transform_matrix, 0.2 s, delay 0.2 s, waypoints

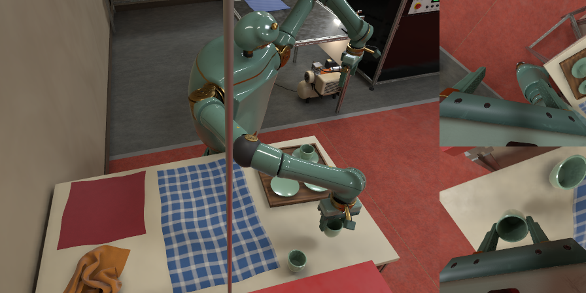R 651 -269 902, 1 0 -100, -65 -76 0, 56. L 390 373 1031, 0 0 -100, 0 -100 0, 110. Base. Camera 734 -900 1774, -47 55 -69, 77 64 -2
right matrix: 0.763 -0.647 0.009 0.651 -0.647 -0.763 -0.001 -0.269 0.007 -0.005 -1.000 0.902; gripper: 0.056
left matrix: 1.000 -0.001 0.005 0.390 -0.001 -1.000 -0.001 0.373 0.005 0.001 -1.000 1.031; gripper: 0.110
base: 0.000 0.000 0.000

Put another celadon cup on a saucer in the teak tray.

right matrix: 0.797 -0.603 0.007 0.595 -0.603 -0.797 0.010 -0.185 -0.001 -0.012 -1.000 0.902; gripper: 0.046
left matrix: 1.000 0.000 0.001 0.390 0.000 -1.000 0.000 0.373 0.001 0.000 -1.000 1.030
